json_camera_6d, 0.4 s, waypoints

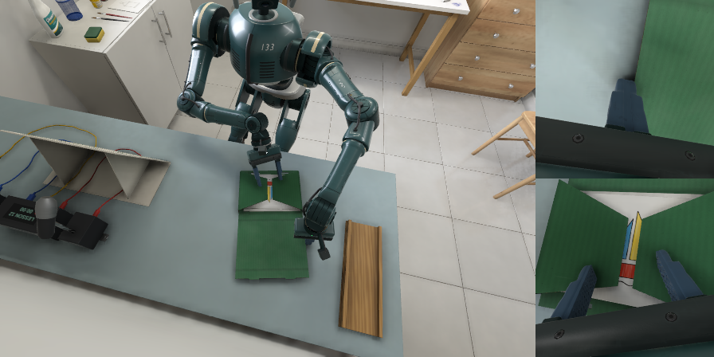R 7 5 873, 21 91 35, -94 28 -18, 70. L 133 203 777, -1 57 82, -100 -7 4, 0. Base. Camera 790, 2 -50 -87
{"right": {"position": [0.007, 0.005, 0.873], "rotation": [0.264, 0.289, -0.920, -0.942, 0.284, -0.181], "gripper": 0.070}, "left": {"position": [0.133, 0.203, 0.777], "rotation": [-0.077, 0.822, -0.564, -0.997, -0.067, 0.039], "gripper": 0.000}, "base": [0.000, 0.000, 0.000]}

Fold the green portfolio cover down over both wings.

{"right": {"position": [0.004, 0.017, 0.891], "rotation": [0.283, 0.324, -0.903, -0.936, 0.297, -0.187], "gripper": 0.070}, "left": {"position": [0.128, 0.198, 0.774], "rotation": [-0.066, 0.531, -0.845, -0.997, -0.077, 0.029], "gripper": 0.000}, "base": [0.000, 0.000, 0.000]}
